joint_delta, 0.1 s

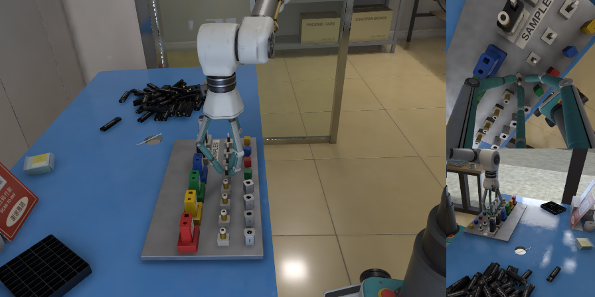R joints 96 40 -105 126 79 -77 -105, 493 -89 42, 0 0 -100, -98 -20 0, 18, tips 0 -16 200, 14 8 199, -13 8 199. Torso joints 248. Base. Camera 338 584 538, 20 -82 -54, -98 -20 -6

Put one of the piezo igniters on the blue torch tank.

R498500499499497502500501t500500500i500500500m500500500 B500500500
